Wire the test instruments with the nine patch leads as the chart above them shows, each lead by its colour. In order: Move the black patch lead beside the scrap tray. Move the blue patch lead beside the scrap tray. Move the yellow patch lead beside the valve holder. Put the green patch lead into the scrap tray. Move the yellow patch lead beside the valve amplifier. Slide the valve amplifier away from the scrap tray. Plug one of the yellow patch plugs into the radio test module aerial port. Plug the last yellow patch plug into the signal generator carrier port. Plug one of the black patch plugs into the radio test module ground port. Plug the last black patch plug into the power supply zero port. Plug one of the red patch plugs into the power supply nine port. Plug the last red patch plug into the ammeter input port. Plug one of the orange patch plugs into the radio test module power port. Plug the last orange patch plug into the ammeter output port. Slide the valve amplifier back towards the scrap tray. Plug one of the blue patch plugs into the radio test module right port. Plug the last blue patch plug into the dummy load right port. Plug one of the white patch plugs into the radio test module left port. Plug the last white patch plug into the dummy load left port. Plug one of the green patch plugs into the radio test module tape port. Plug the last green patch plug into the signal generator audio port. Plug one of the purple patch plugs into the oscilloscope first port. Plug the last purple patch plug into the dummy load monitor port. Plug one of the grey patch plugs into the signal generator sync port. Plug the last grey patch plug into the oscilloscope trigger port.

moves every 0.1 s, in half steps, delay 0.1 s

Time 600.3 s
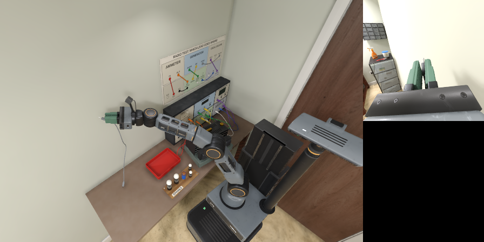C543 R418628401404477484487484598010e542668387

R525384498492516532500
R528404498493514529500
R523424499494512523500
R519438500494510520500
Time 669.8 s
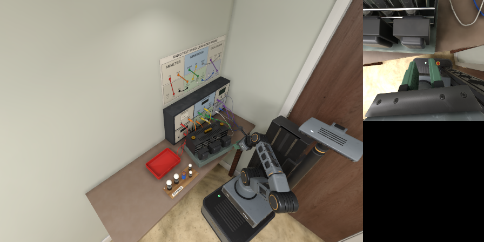C543 R596737445460582541571500570024e622711341

R500536500e501540502
R500540500e501540502
R500542500e500540500
R500540500e500538500
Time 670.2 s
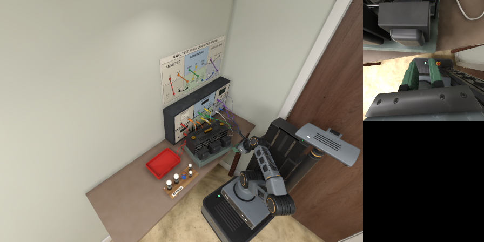C543 R596746445460582541571500570024e622722341

R500536500e500538500
R500536500e501538502
R500534500e499538503
R500528500e499538503
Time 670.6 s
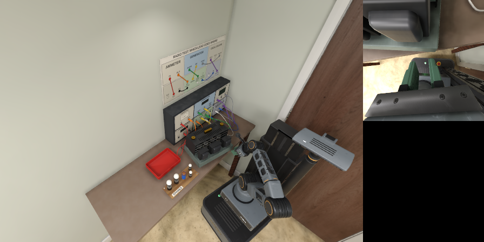C543 R596754445460582541571500570024e622730341

R500516500e499526503
hold
hold
hold
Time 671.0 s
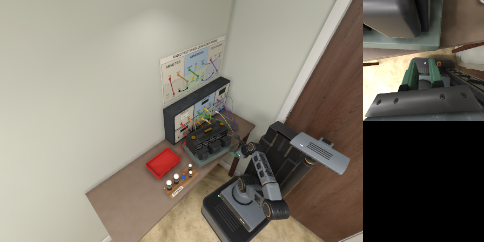C543 R596757445460582541571500570024e622733341

hold
hold
R498502504499500498475
R494502509
R492500513
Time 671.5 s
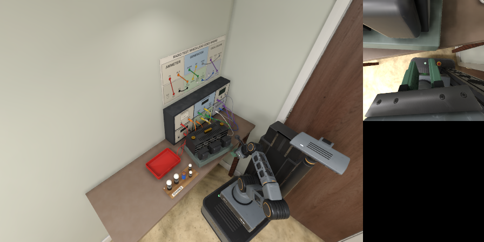C543 R596757445460582541571500570024e624732342

R492500513
R492502513
R493502512
R492500510
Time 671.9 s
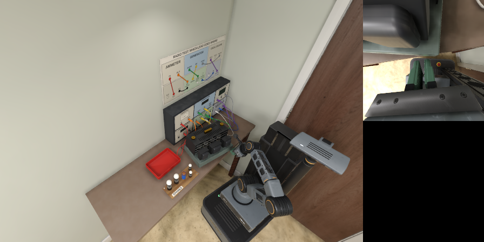C543 R594757448460582541571500570000e627729345

R494500509
R497500509
R496500512500498500500
R495500518
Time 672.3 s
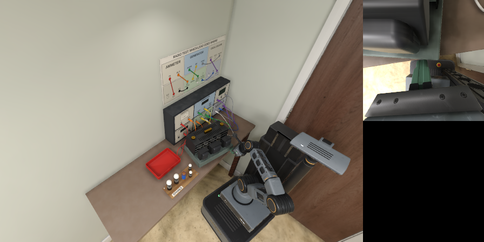C543 R594757449460582540571500570000e628728346

R492500524501498502500
R490500533
R489500538
R488500539504500502500
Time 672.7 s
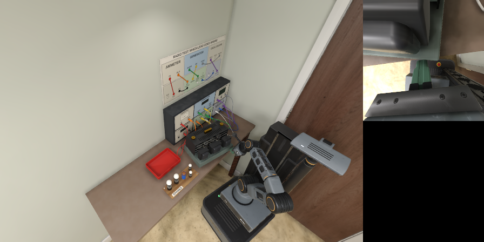C543 R594757449460583538570501572000e626726348

R489500534504498502500
R490500535504498502500
R490502540504498502500
R491500534
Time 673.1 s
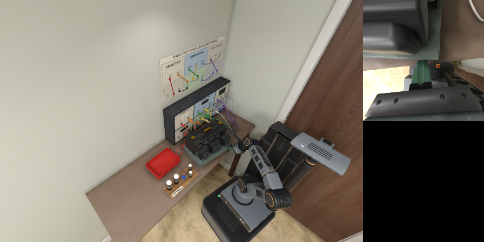C543 R593757454459583538569501573000e625723351

R491500534503498501500
R490500540503498501500
R492502539504498502500
R491502542504500502500
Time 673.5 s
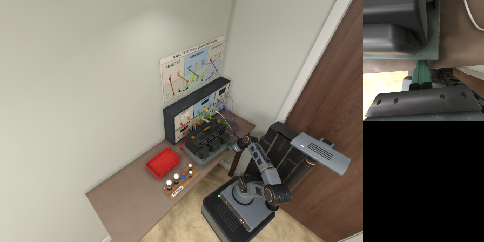C543 R592757457458583536566501575000e624719356

R493502543504500502500
R493502540503500501500
R491500534503498501500
R485500536
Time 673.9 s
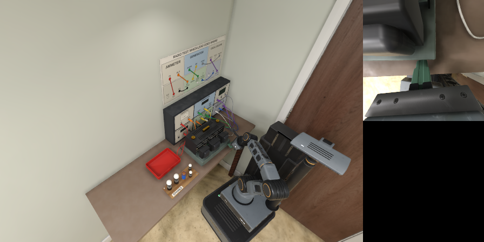C543 R593757462457583536565501576000e622716361

R483502535504498502500
R484502530
R484502527
R485502524
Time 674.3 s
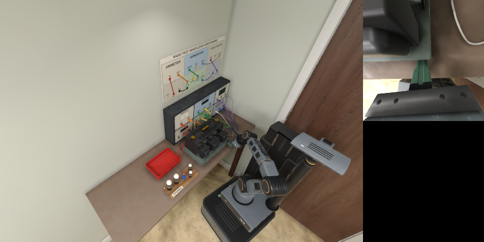C543 R593757465457583535564500577000e622715363

R485502522502498503500
hold
R485502517
hold
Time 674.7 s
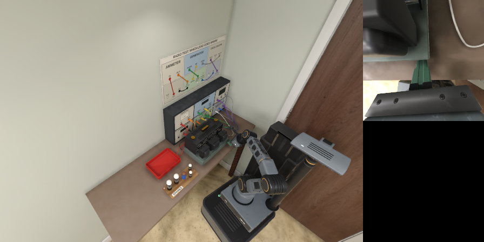C543 R593757466456583535563501578000e621714365

hold
R483502518
R481502522
R478502524
R479502526
R480502525
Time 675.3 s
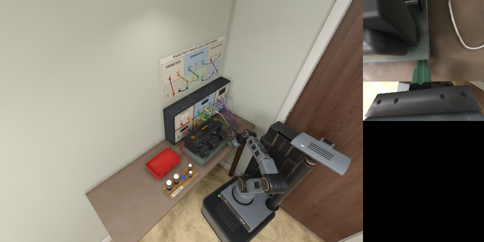C543 R592757467456583535563501578000e621713366

R479502523
R479502523
R479502523
hold
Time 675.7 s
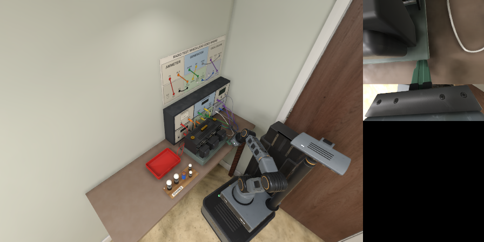C543 R591757469456583535563501578000e622712367

hold
R482502517
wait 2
R491498501
R502494484
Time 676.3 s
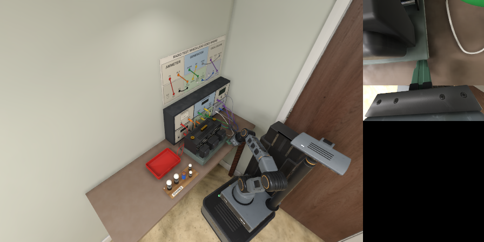C543 R591757469456583535563501578000e622712367

R519490459501494497500
R530482437501484490500
R523476432498468482500
R511474437495454474500
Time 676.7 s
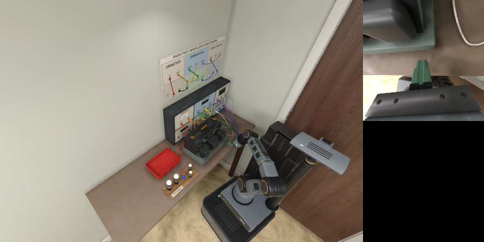C543 R594754462457584533559498581000e620716360

R503474446493444471500
R495472453492440474500
R487466466491438479500
R479458475489438483500
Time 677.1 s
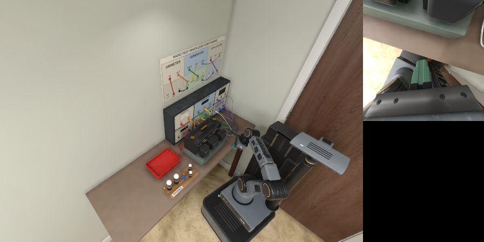C543 R594748449465593512520494598000e624716361

R470450484483440485500
R462444486478440485500
R456448484480440484500
R449454476483442482500
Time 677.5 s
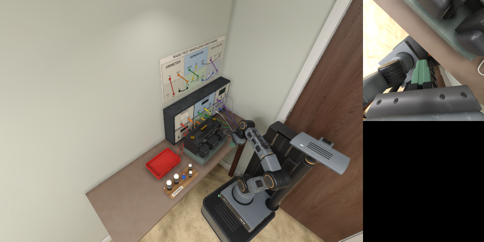C543 R588737446475596487476507597000e628709376

R441466465491444479500
R439480454497446478500
R441490443506448480500
R446496440511452481500
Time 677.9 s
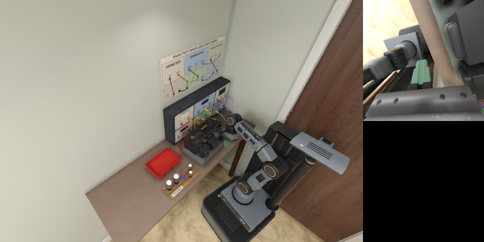C543 R575731438498597477441518579000e630707389

R453502435519456485500
R457510435522456490500
R463516433527456494500
R467522435529454497500
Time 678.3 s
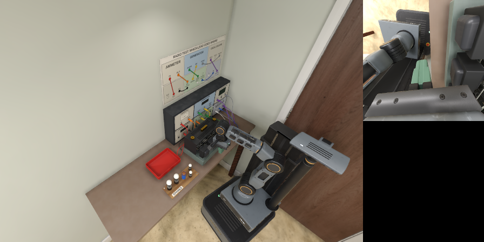C543 R566732425514599493420516558000e633706395

R469534439532452505500
R473544448534452511500
R475554466534452518500
R476560482531450525500
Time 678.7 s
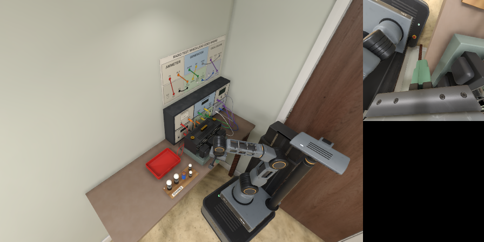C543 R559739413508597522404502529000e640708402

R477560498526450528500
R484542505517462522500
R493520504
R498504501502496503500
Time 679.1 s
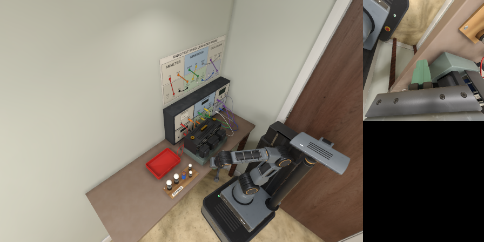C543 R556750412484592536401484498000e648711405

hold
R500500500
R498502501
R493506504501502502500
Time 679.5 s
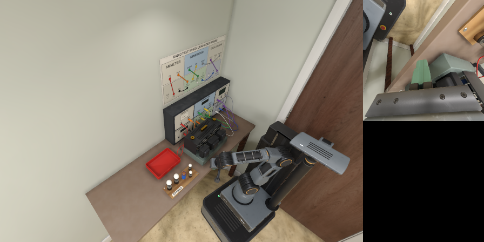C543 R555750412483591537401483498000e648711405

R489510509505504504500
R488514510506504506500
R488514510506504506500
R486512512506504506500
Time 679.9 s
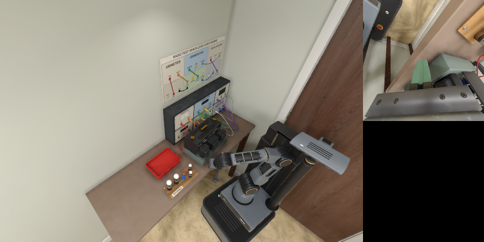C543 R553753414481589541402480500000e647710405

R485512510506504506500
R485514510506504506500
R486514512506504506500
R486514512506504506500
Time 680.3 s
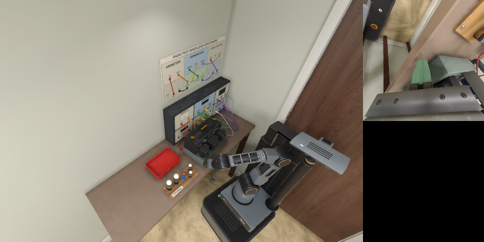C543 R550755417479587545403476502000e645709404

R488512510506504506500
R486508512
R486502514
R484500513
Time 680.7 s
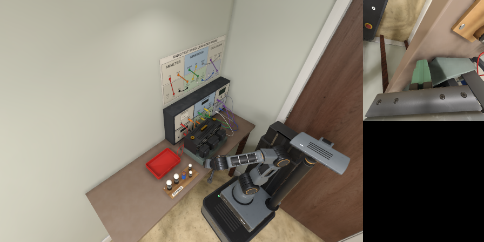C543 R547757419478585548404474503000e643709404

R488498510
R489500509
R489500509
R485500510
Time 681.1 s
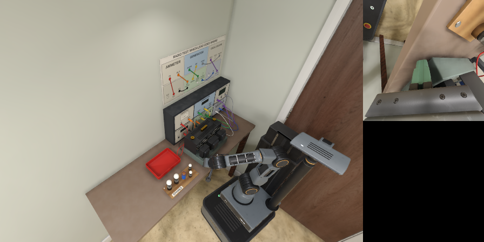C543 R546757420479585547403474503000e641708403

R480500513
R475500517
R471500521
R469500523
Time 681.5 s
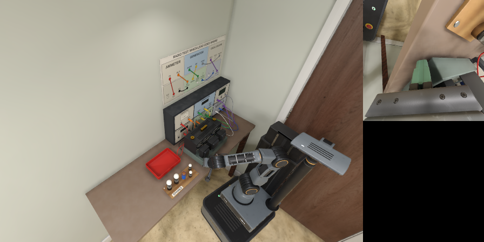C543 R545757421480586547403475505000e639708402

R470500524
R470500524
R473500525
R475500524
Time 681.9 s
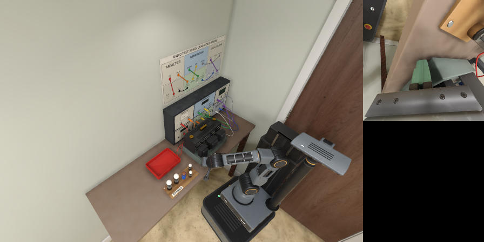C543 R543757422480586546403475504000e637707402

R475500524
hold
hold
R483500518
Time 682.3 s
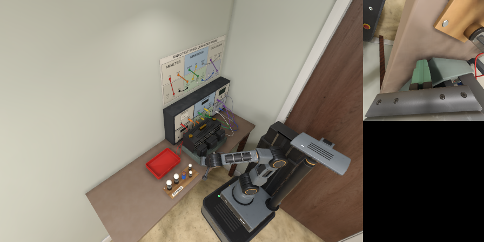C543 R541757422480586547403475504000e636707402

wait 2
R490498514
R496498508
R505494497
R512488485
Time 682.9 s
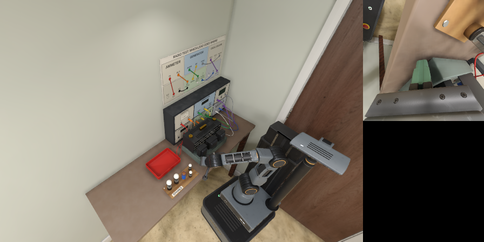C543 R541757422479586547403474504000e636707402

R522480471
R523472463501500502514
R522456461
R520442461500500500528
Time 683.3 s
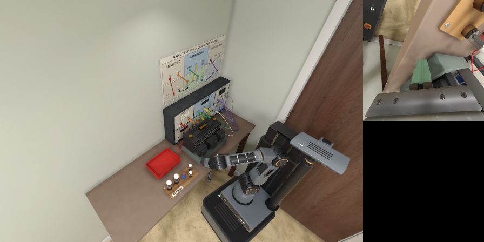C543 R546751415478585548404473503000e641708405

R518424462
R516412466499500498537
R512406471
R507408474500500500533
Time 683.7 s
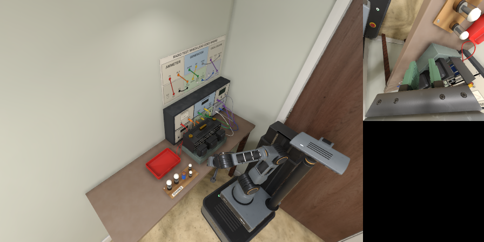C543 R549733408478585548404473503032e640708408

R505416478
R503428483500500500519
R501442487
R500458493
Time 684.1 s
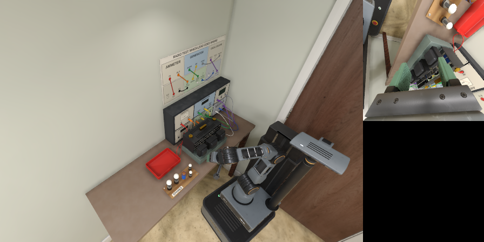C543 R550719404477585548404473503060e636707408

R498478497
R500494500
R500500500
hold
